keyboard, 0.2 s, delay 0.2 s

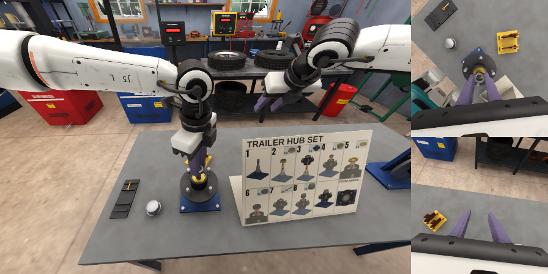R 218 256 440, -3 82 57, 100 0 5, 50. L -21 349 246, 0 100 0, 45 0 89, 28. Base. Camera 1338, 0 67 74, 100 0 0

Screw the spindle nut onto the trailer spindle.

L> f6 x8
